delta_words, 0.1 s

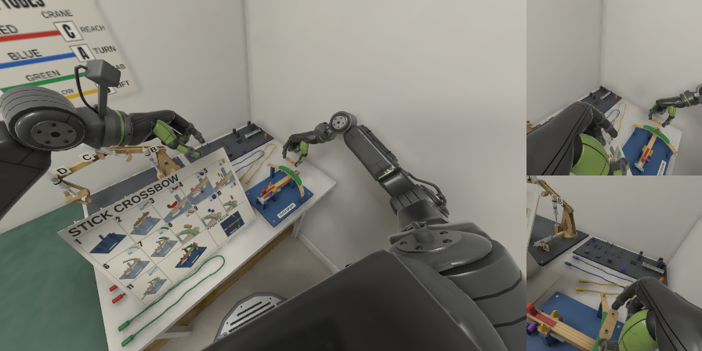R 107 473 497, -30 92 -25, -68 -2 74, 30, tips 15 16 124, 15 76 125, 7 45 63, -10 42 56, -22 42 51. L -152 262 321, 66 75 4, 7 -1 -100, 19, tips 15 -23 124, 15 -71 126, 6 -43 74, -10 -40 66, -21 -39 60. Base. Head -24 49. Camera 626, 0 75 66, 100 0 0

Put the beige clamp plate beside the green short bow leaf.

R right 10 down 16 near 15 tipaway 0 close 15t500509499i501491499m500500500r500500500l500500500 L right 0 close 1t501500500i500500500m500500500r500500500l499500499 B500500500
